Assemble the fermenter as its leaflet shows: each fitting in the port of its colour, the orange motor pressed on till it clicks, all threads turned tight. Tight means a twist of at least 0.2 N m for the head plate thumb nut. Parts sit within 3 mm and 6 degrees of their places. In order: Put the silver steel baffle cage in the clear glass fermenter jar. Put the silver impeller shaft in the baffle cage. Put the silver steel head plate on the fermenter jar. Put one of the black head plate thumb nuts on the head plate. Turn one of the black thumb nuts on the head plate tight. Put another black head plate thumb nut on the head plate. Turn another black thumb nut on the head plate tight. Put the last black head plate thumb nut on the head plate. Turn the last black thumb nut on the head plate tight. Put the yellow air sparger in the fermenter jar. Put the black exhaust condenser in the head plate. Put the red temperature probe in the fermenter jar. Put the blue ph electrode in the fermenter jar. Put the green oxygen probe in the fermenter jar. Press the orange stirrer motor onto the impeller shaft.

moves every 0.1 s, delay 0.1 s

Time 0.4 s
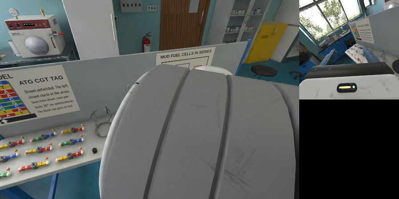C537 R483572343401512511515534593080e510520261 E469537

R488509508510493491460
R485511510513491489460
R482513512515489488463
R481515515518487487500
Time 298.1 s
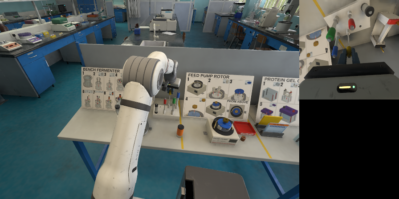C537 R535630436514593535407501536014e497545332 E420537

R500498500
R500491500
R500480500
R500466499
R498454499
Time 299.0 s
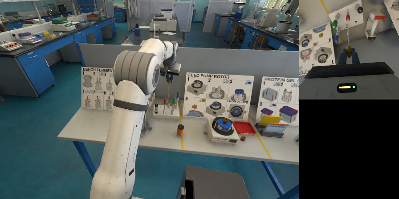C537 R529603432513593535406501533014e492537323 E420537

R458472476500493500500
R457474476499493501500
R457474475499493501500
R457475475499493501500
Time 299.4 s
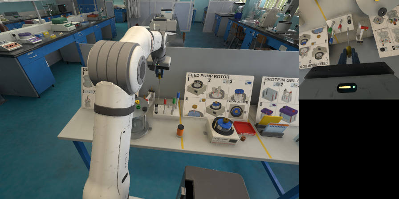C537 R511592422509593536403501523014e484528311 E420537

R456477474500493500500
R457480475500493500500
R460484477500494501500
R466488481499495501500
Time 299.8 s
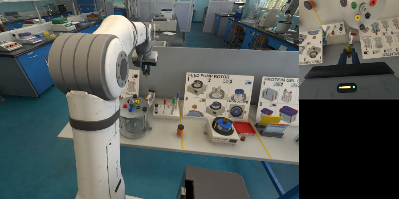C537 R494583412506593537401501514014e478523298 E420537

R474493485499496501500
R480496489499497500500
R488497493500498500500
R493498496
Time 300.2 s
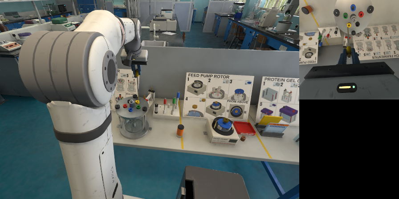C537 R485581407504593536400501510014e476522292 E420537

R497499498500499501500
R498500499
hold
hold
hold
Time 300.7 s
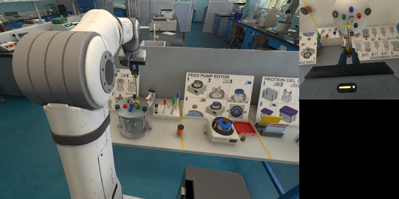C537 R484581406503593536400500509014e475522292 E420537

R500504500500500499500
R500508499501500499500
R500509499
R500509500
R500511500
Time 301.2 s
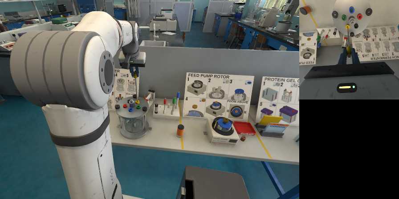C537 R484584406504593537400501509014e475521291 E420537

R500516500
R500522500
R501527500
R501530500
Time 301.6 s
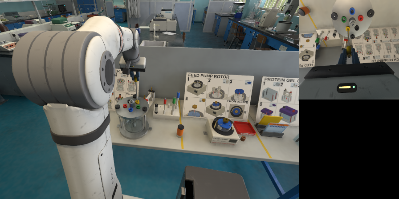C537 R484591406504593537400501509014e475522292 E420537

R500530500
R500531500
R500531500
R500530500
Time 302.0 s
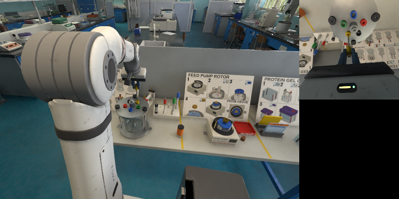C537 R484604406504593537400501508014e476522295 E420537

R500529500
R500527500
R501522500
R501516500
